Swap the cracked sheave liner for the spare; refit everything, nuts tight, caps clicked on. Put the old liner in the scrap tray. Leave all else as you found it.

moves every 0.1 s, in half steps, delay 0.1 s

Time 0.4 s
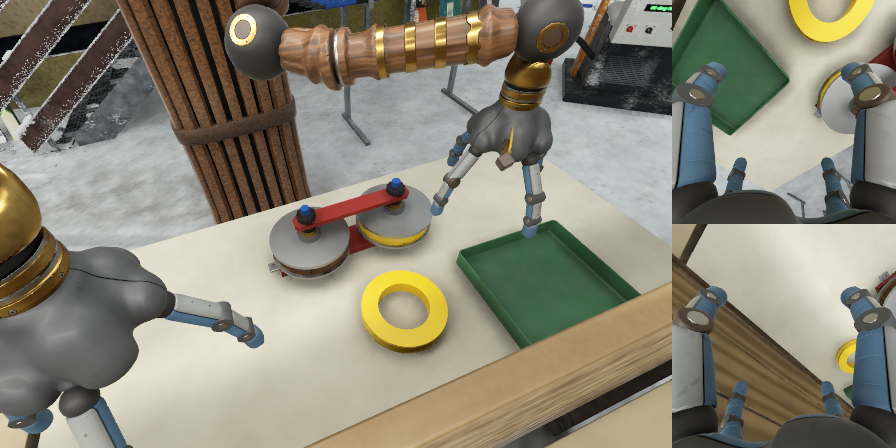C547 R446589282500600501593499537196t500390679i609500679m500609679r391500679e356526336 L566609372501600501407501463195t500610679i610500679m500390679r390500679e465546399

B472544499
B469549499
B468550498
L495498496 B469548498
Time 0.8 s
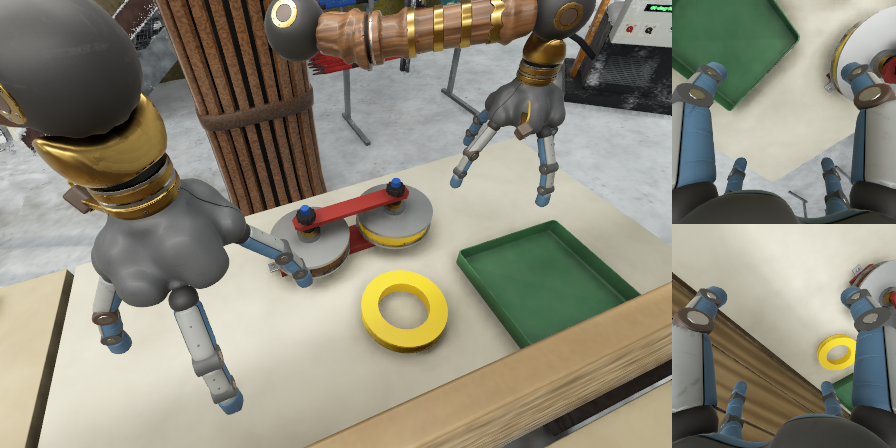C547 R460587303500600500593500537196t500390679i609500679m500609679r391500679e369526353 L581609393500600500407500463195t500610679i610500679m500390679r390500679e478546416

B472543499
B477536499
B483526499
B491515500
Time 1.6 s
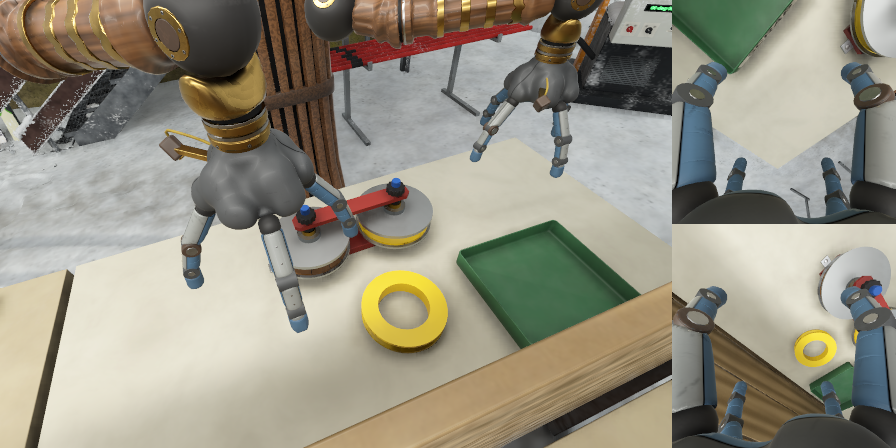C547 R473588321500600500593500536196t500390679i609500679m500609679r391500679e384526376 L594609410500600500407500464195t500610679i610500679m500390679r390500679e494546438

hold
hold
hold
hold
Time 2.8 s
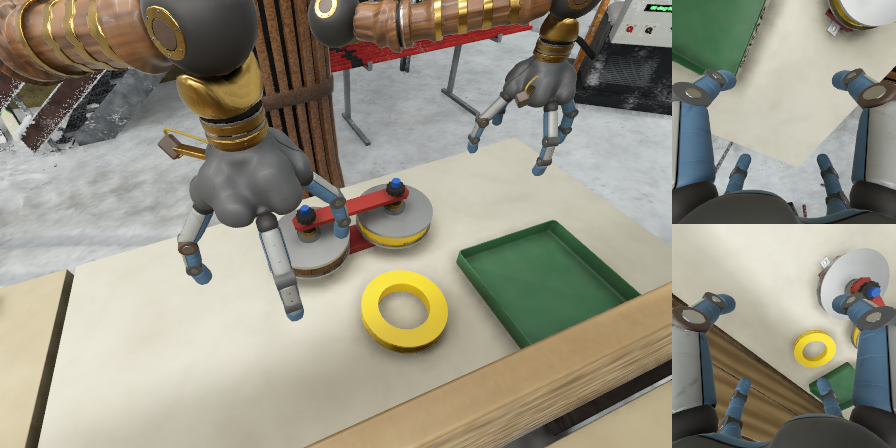C547 R473588322500600500593500536176t500402679i597500679m500597679r403500679e384527376 L594609411500600500401500489174t500597679i597500679m500403679r403500679e495550443

R501500509t500506500i489500500m500489500r511500500 L500494506500586500500t500495500i489500500m500511500r511500500
R502500511t500506500i489500500m500489500r511500500 L499490508499586502500t500493500i489500500m500511500r511500500e532532545
R501502513t500508500i489500500m500489500r511500500 L498488510499586502500t500492500i489500500m500511500r511500500e533528543
R501502515t500508500i489500500m500489500r511500500 L498488510499586502500t500492500i489500500m500511500r511500500e535526543
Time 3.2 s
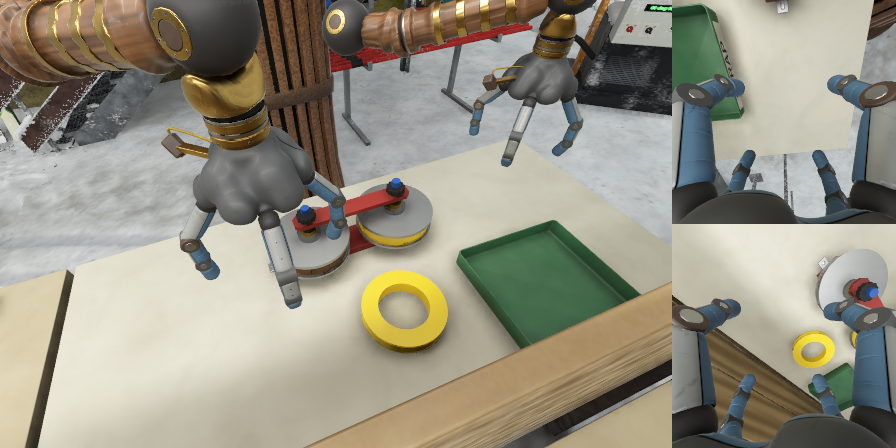C547 R473589324500600500593500536152t500411679i582500679m500582679r418500679e384528377 L593607412500600501419500559151t500589679i582500679m500418679r418500679e501559455

R501502515t500509500i489500500m500489500r511500500 L498490510499588502500t500491500i488500500m500512500r512500500e535524542
R500502517t500509500i489500500m500489500r511500500 L499492508497588501500t500491500i488500500m500512500r512500500e534520539
R502504518t500509500i488500500m500488500r512500500 L500494506497586501500t500491500i488500500m500512500r512500500
R501504520t500509500i488500500m500488500r512500500 L500494506499586502500t500491500i488500500m500512500r512500500
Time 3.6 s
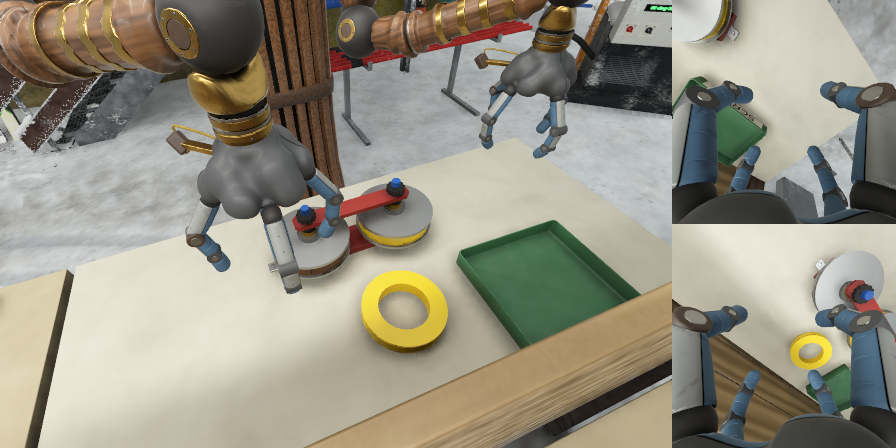C547 R473590326500600500593500536128t500422679i569500679m500569679r431500679e383529378 L593605413501600500474500596127t500578679i568500679m500432679r432500679e508565466

R501504520t500509500i488500500m500488500r512500500 L507496505498586499500t500491500i488500500m500512500r512500500
R501504520t500511500i487500500m500488500r513500500 L514498501497586497500t500489500i488500500m500512500r512500500e525506514
R500506522t500512500i487500500m500487500r513500500 L529498496496586494500t500488500i487500500m500513500r512500500
R499506523t500512500i487500500m500487500r513500500 L544498491493588491500t500488500i487500500m500513500r513500500
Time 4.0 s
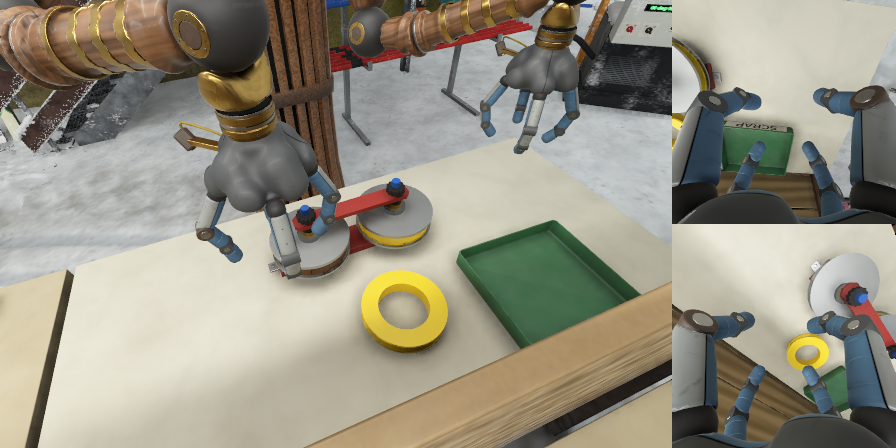C547 R473591330500600500593500536102t500434679i555500679m500555679r445500679e382531380 L595604413502600499539500592101t500566679i554500679m500446679r446500679e515568473

R501506526t500513500i487500500m500487500r513500500 L557498492492586486500t500487500i487500500m500513500r513500500
R501506526t500513500i487500500m500487500r513500500 L560498493493586484500t500487500i487500500m500513500r513500500
R501504526t500513499i487500499m500487499r513500499 L560498493496586483500t500487500i487500500m500513500r513500500e522496493
R501504526t500513499i488500499m500488499r512500499 L558498495497584480500t500487500i489500500m500511500r512500500e519496495
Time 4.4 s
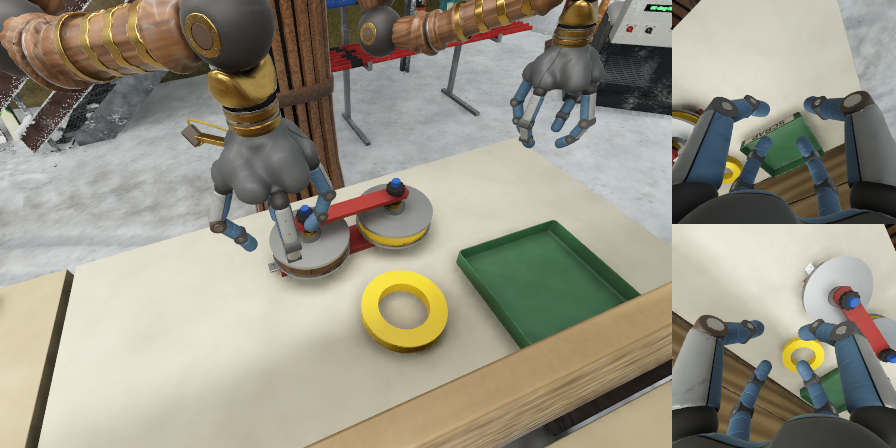C547 R474592335500600500593500536074t500448679i542500679m500542679r458500679e381534382 L606604411507599493583498555073t500552679i541500679m500459679r459500679e521568474

R501506526t500513500i494500500m500494500r506500500 L549496495500582478500t500487499i494500499m500506499r506500499e518498498
R501508526t500512500i496500500m500495500r504500500 L540496496501576481500t500487499i496500499m500504499r504500499
R499506525t500505500i499500500m500499500r501500500 L529498498502564484500t500495498i491500497m500509497r509500497
R499506525t500508496i483500493m500483493r517500493 L519498501505552487500t500486493i474500487m500526487r526500487
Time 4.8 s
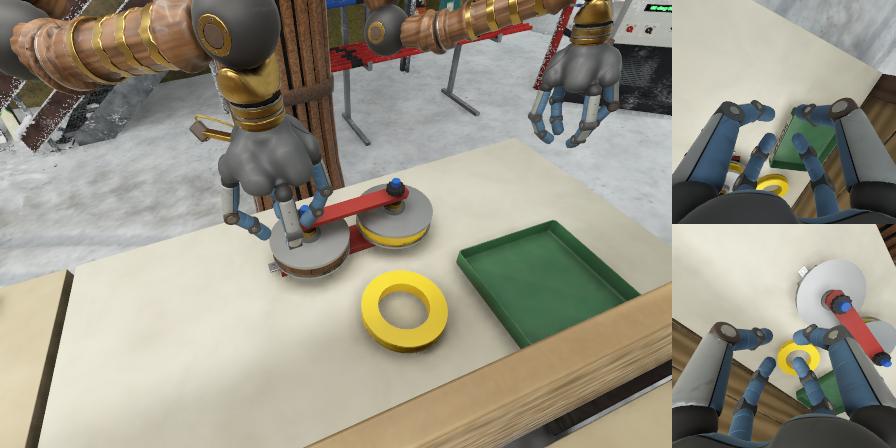C547 R474594341500600500593500536046t500466679i531500679m500531679r469500679e380536384 L618604409514598486598485490045t500534678i531500679m500469679r469500679e525568474

R501506526t500502500i499500500m500499500r501500500 L512498502504542491500t500497501i500500501m500500501r500500501
R501506524t500505498i493500497m500493497r507500497 L506498500503532493500t500493498i493500496m500507496r507500496
R500504522t500513494i484500491m500484491r515500491 L504498501502522494500t500486494i485500491m500515491r515500491
R500504517t500501501i505500502m500505502r495500502 L502496501501516496500t500502502i509500504m500491504r491500504e510500506
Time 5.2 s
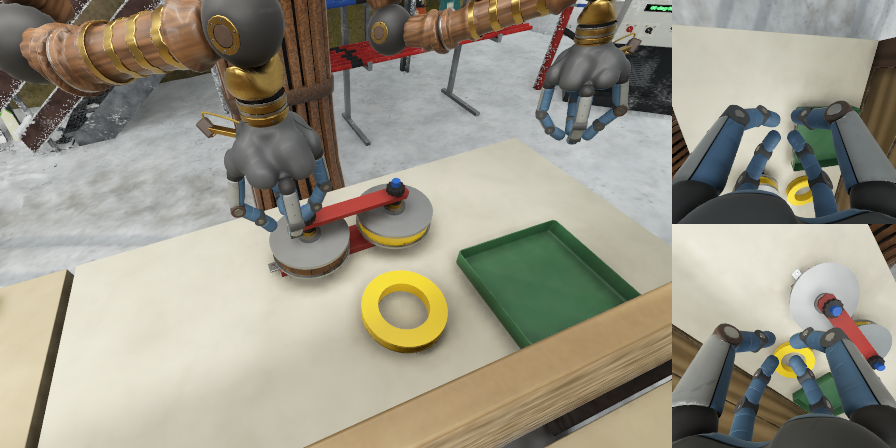C547 R474596345500600500593500536036t500470678i525500677m500525677r475500677e379538387 L621604409516598485591479463029t500527677i521500675m500479675r479500675e527568475

R499504514t500502500i497500499m500497499r503500499 L501498503501514496500e521504519
R499502514t500493505i514500507m500514507r486500507 L500498504501512498500t500511506e527504525
R499502514 L499498504501510498500i508500503m500492503r492500503e525502525
R499502513 L499500502501510498500e524502522
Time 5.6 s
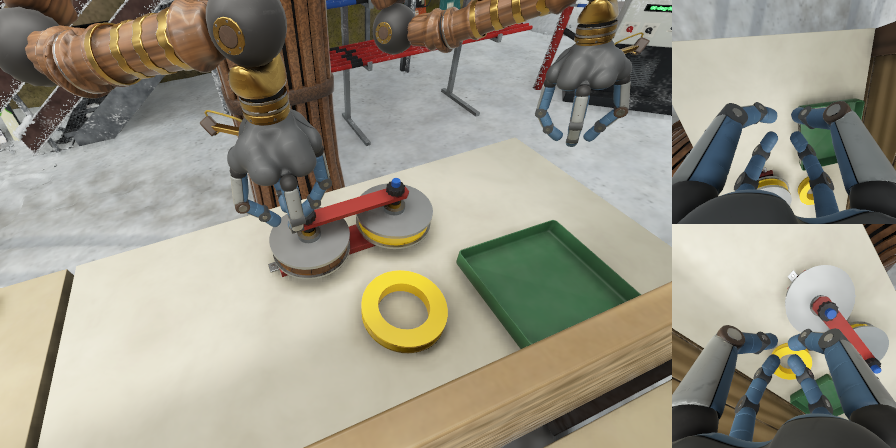C547 R474597348500600500593500536031t500473678i524500677m500524677r476500677e379540389 L621604409517597484585478452038t500529679i528500679m500472679r472500679e531569480

R499502513i504500501 L497500501501510498500m500499500e522502519
R499502513t500499500 L499498502501508498500e523500518
R499502513m500501500 L497498501500508500500e523500518
R499502514 L497498503500510500500e525500518
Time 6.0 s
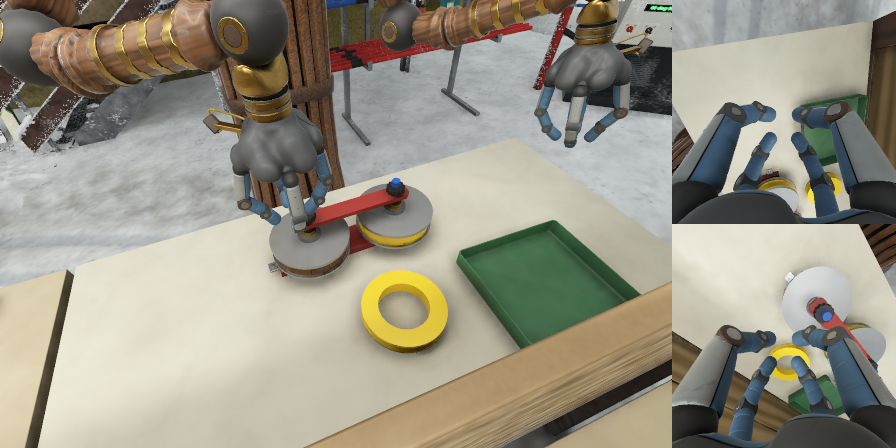C547 R475597351500600500593500536039t500471679i530500679m500529679r471500679e379541390 L621604409517597485581477446040t500530679i529500679m500470679r471500679e535570485

R499502514 L497498503501510498500e525498518
R499502513 L499498502501510498500e525496518
R499502513 L497498501500510500500e526496516
R499502513 L497498501502508501500e528496517
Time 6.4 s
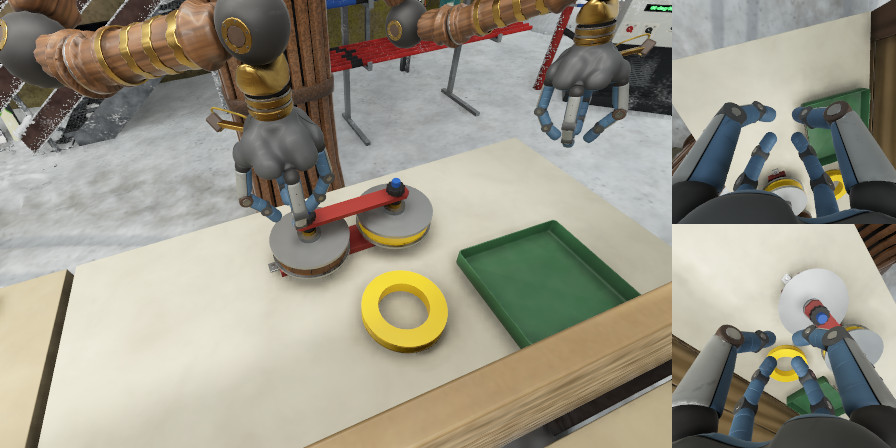C547 R475598353500600500593500536040t500470679i530500679m500530679r471500679e378542391 L621604409517597484577477440040t500530679i529500679m500470679r471500679e539570490

R499502514 L497498501503508499500e527496519
R499504514 L497498503501510498500e526496521
R499504514 L495498502501512498500e532496523
R498504516 L495498502503514499500e536494525
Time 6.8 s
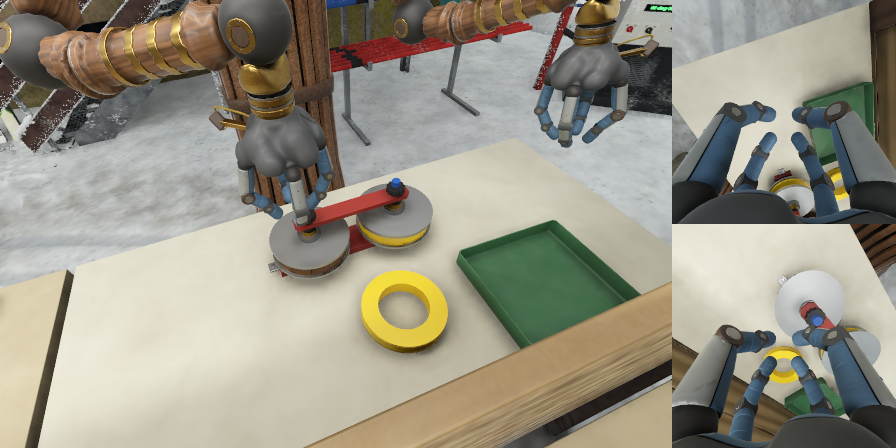C547 R475599356500600500593500536040t500470679i530500679m500530679r470500679e378543392 L620604409517597485572478434040t500530679i529500679m500470679r471500679e544569495

R500504517 L495498502503514499500e539490526
R501504520 L493498502503518499500e548486531
R499504523 L493498502503520499500e558482538
R499506525 L490498503504524500500e567476543
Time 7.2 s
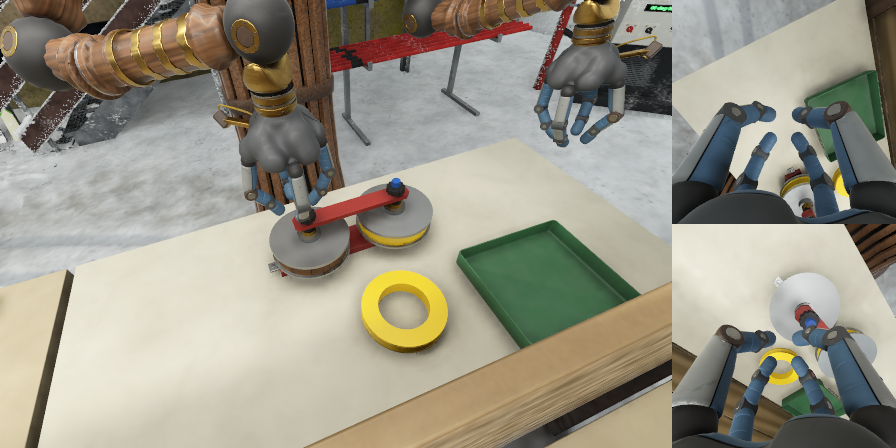C547 R475600360500600500593500536040t500470679i530500679m500530679r470500679e378545394 L619604409516598485563478425040t500530679i530500679m500470679r471500679e552568501

R500506523 L486498503504528500500e575470544
R500506522 L476498501506532500500e580462544
R498506521500502500500 L462498498506534500500e581456540
R496504520 L440498489507538503500e573456528
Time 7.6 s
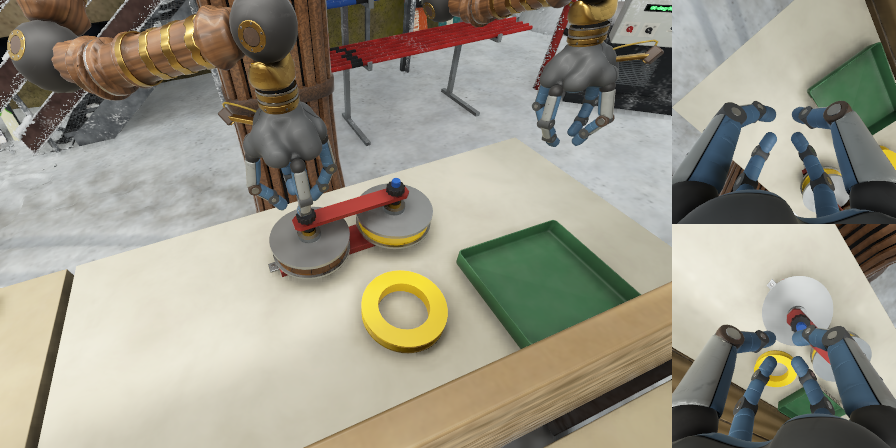C547 R475602365500600500593500536040t500470679i530500679m500530679r470500679e377546396 L616604409515598487545481413040t500530679i530500679m500470679r471500679e566562512

R497504518 L413498481507540503500e568458513
R498504516 L385496470505540504500e582444500
R499504514 L365498467505540504500e573450479
R499502514 L340496459507540505500e531478448
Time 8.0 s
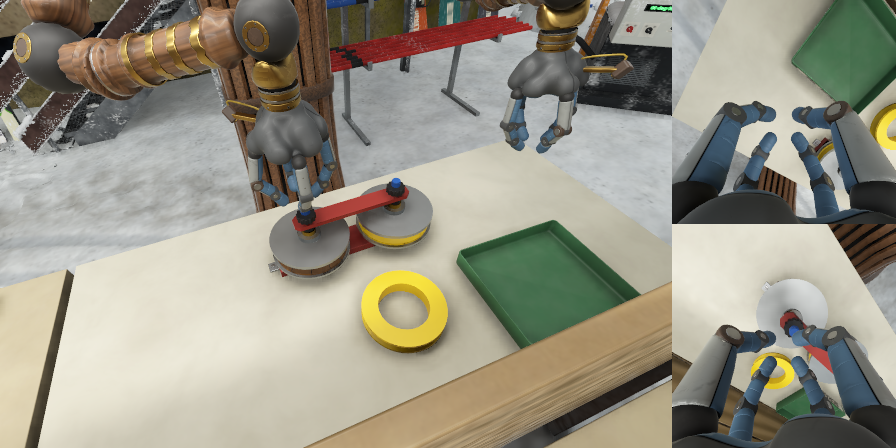C547 R475603368500600500594500535040t500470679i530500679m500530679r470500679e377548399 L595604405510599488518487402040t500530679i530500679m500470679r471500679e582552517

R497504514 L319496453506540507500e496504421
R496502509 L312496453506540507500e481512411
R496502509 L321498458507540505500e477510403
R496500509 L340496466507540505500e503482398
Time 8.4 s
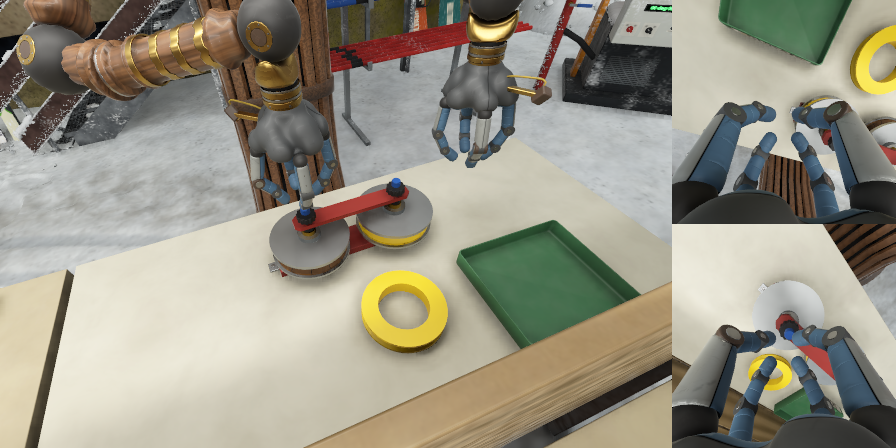C547 R476604370500600500594500535040t500470679i530500679m500530679r470500679e377549400 L562605397505600491492492401040t500530679i530500679m500470679r471500679e584550503

R498502510 L361498476507540503500e509472399
L394498487507540503500e512466408
R502500507 L420498495507540503500e527450418
R500498506 L453496499505532504500e534444436
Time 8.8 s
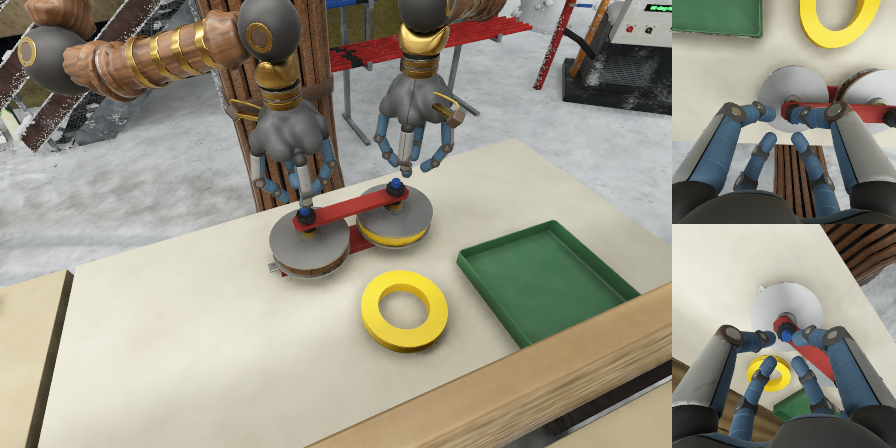C547 R475604372500600500594500535040t500470679i530500679m500530679r470500679e376550401 L529605391501600498459499409040t500530679i530500679m500470679r470500679e585546482

L476498501503520503500e525458458
L490498503501510503500e514478480
L497496501499504502500
hold
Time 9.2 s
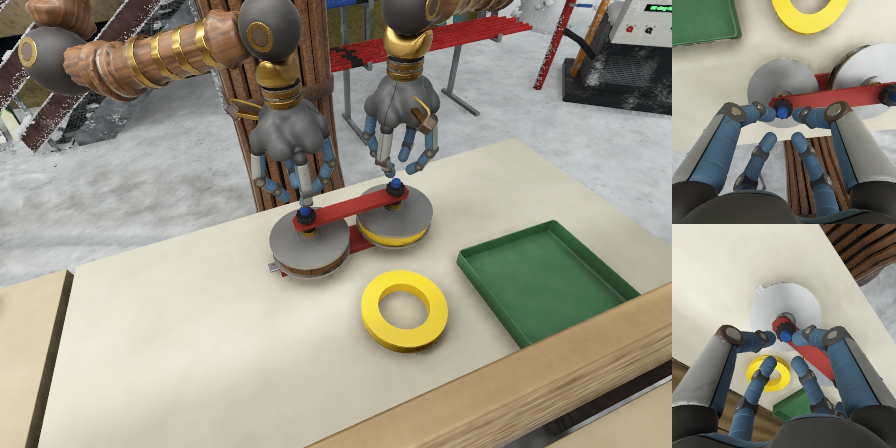C547 R475604372500600500594500535040t500470679i530500679m500530679r470500679e376550401 L524604391500600500447500415040t500530679i530500679m500470679r471500679e590537472

hold
hold
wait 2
R499498504 L500498504
hold
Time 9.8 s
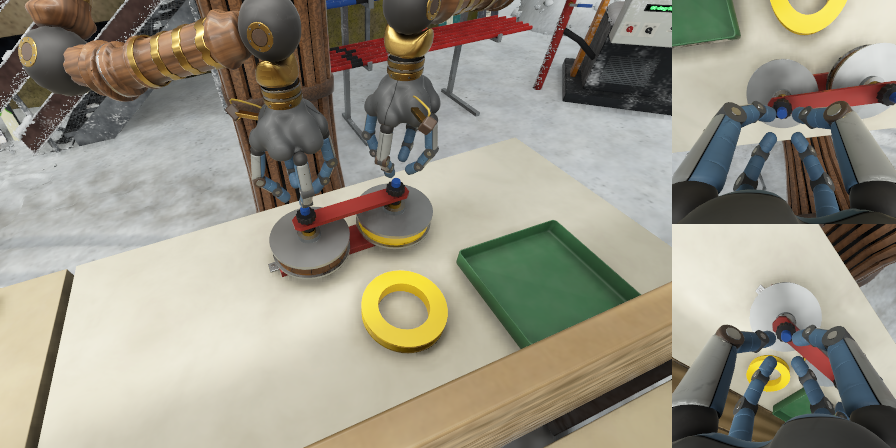C547 R475604372500600500594500535040t500470679i530500679m500530679r470500679e376550401 L524604391500600500446500416040t500530679i530500679m500470679r471500679e590537472

hold
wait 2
R499498504 L499498502
Re502500490 Le500504494
Re502506488 Le501508492
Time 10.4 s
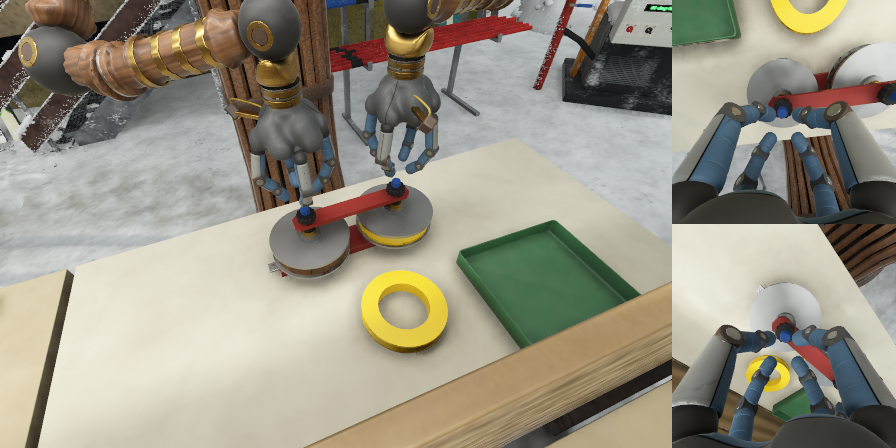C547 R475604373500600500594500535040t500470679i530500679m500530679r470500679e376550401 L524604391500600500446500416040t500530679i530500679m500470679r471500679e590537472

Re504512491 Le501512492
Re504514491 Le502514490
R499498502e504518489 L499496502e502516490
Re506520490 Le502518488
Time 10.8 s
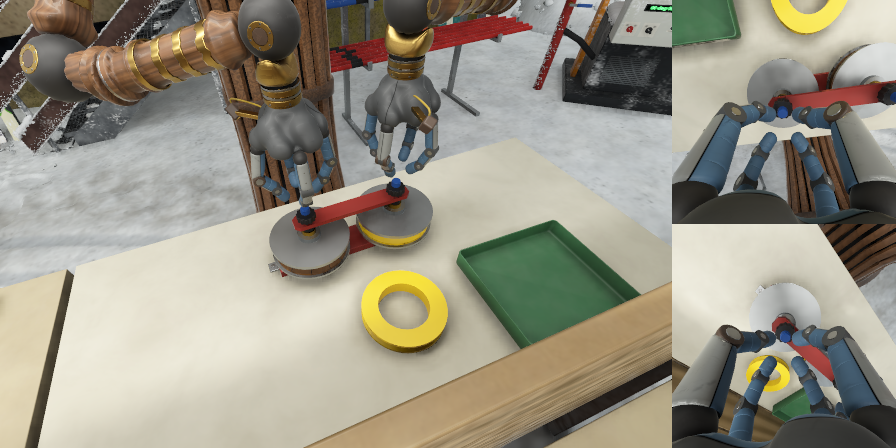C547 R475604373500600500594500535040t500470679i530500679m500530679r470500679e376552399 L525604391500600500446500416040t500530679i530500679m500470679r471500679e591539471

Re507522488 Le502520488
Re508524486 Le502522488
Re508526486 Le503524486
Re508528484 Le503526486
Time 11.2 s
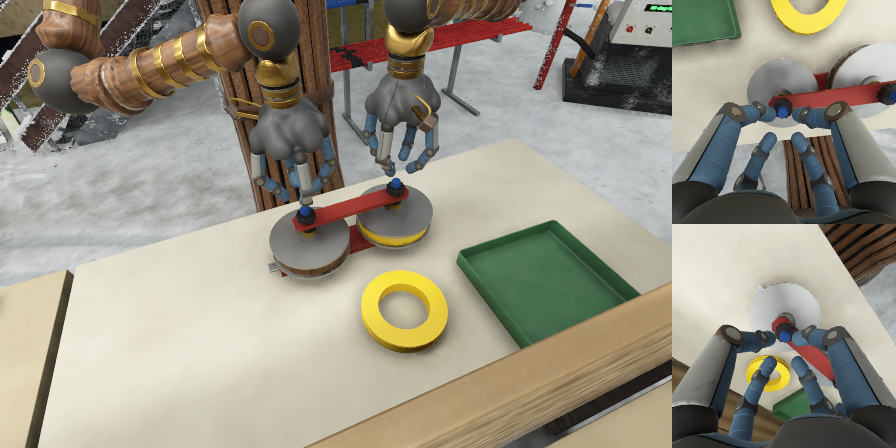C547 R475604373500600500594500535040t500470679i530500679m500530679r470500679e377557397 L525604391500600500447500415040t500530679i530500679m500470679r471500679e592544470

Re508528484 Le504526484
Re509528482 Le504526484
R499498502e509528482 Le504526484
Re511528483 Le504528484
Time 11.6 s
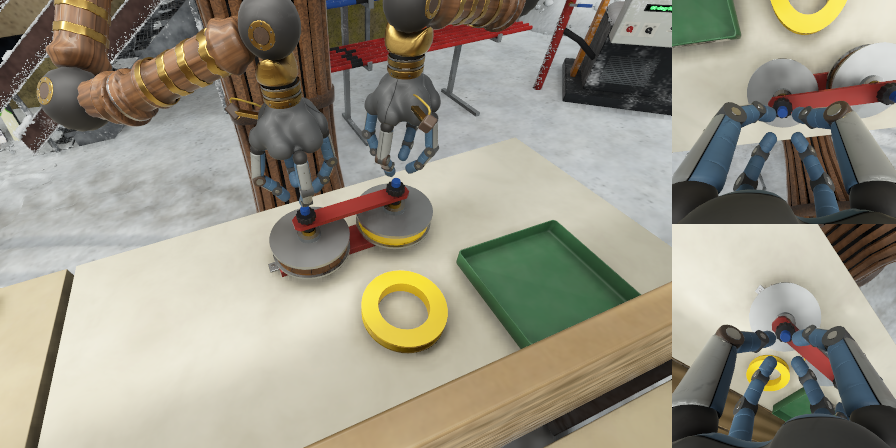C547 R475604373500600500594500535040t500470679i530500679m500530679r470500679e378564394 L524604391500600500446500416040t500530679i530500679m500470679r471500679e593550468

Re509528482 Le502526484
Re509524478 Le503526482
Re505516470 Le503526482
Re501506464 Le503526482
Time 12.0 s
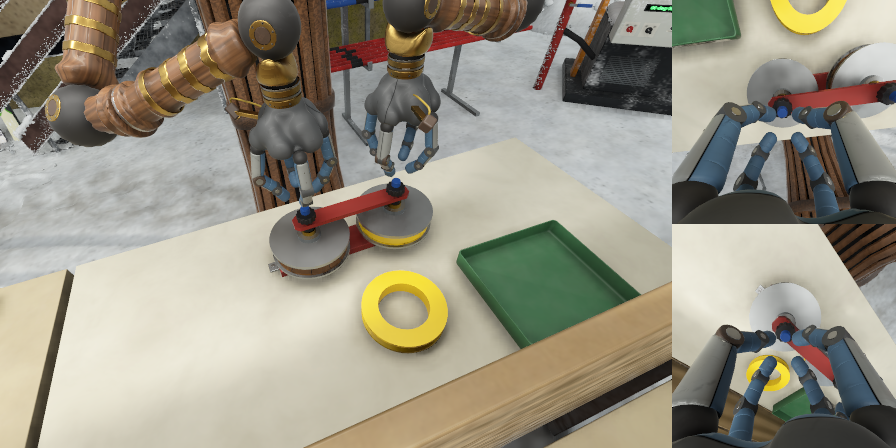C547 R475604373500600500594500535040t500470679i530500679m500530679r470500679e379570391 L524604391500600500446500416040t500530679i530500679m500470679r471500679e594556465

Re497502463 Le503526482
Re499502463 Le503526482
Re500504466 Le503526482
Re502504468 Le501524481
